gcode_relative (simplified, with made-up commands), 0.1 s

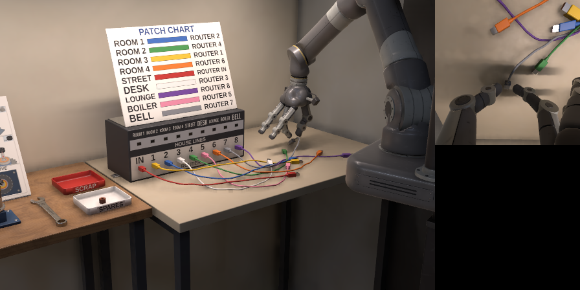R 584 -313 60, 7 -3 -100, 32 95 0, 21, tips 0 -23 176, 30 125 157, 0 21 178, -30 125 157. Base. Camera -402 1374 604, 59 -75 -29, -78 -62 0

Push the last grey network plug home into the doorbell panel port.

G91 G1 X0.1 Y-0.8 Z-0.6 A0.0 B0.0 C0.0 S20.7
